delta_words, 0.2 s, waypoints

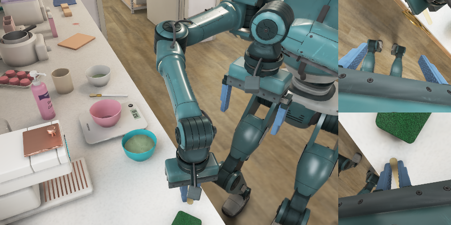R 50 580 389, 0 100 0, -98 0 -21, 15. L 176 388 460, 0 100 0, -78 0 63, 110. Camera 592, 0 64 77, 100 0 0

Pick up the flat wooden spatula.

R up 2 close 15
